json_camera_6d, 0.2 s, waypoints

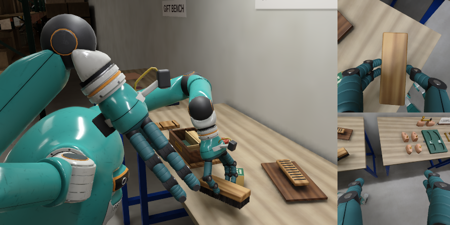R 7 84 504, 60 76 23, 17 16 -97, 126, tips 0 -75 146, 12 74 147, -12 74 147. L 160 211 980, 29 95 10, -70 28 -66, 48, tips 0 33 145, 12 -33 147, -12 -32 146. Base. Camera 594, -4 -95 -31
{"right": {"position": [0.007, 0.084, 0.504], "rotation": [0.779, -0.627, 0.035, 0.173, 0.160, -0.972], "gripper": 0.126, "thumb": [0.000, -0.075, 0.146], "index": [0.012, 0.074, 0.147], "middle": [-0.012, 0.074, 0.147]}, "left": {"position": [0.160, 0.211, 0.980], "rotation": [0.658, -0.120, -0.744, -0.695, 0.283, -0.661], "gripper": 0.048, "thumb": [0.000, 0.033, 0.145], "index": [0.012, -0.033, 0.147], "middle": [-0.012, -0.032, 0.146]}, "base": [0.000, 0.000, 0.000]}

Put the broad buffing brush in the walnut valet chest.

{"right": {"position": [0.007, 0.083, 0.504], "rotation": [0.779, -0.627, 0.035, 0.173, 0.160, -0.972], "gripper": 0.126, "thumb": [0.000, -0.075, 0.146], "index": [0.012, 0.074, 0.147], "middle": [-0.012, 0.074, 0.147]}, "left": {"position": [0.159, 0.165, 0.993], "rotation": [0.597, -0.101, -0.796, -0.755, 0.266, -0.600], "gripper": 0.034, "thumb": [0.000, 0.012, 0.139], "index": [0.012, -0.016, 0.143], "middle": [-0.012, -0.015, 0.142]}, "base": [0.000, 0.000, 0.000]}
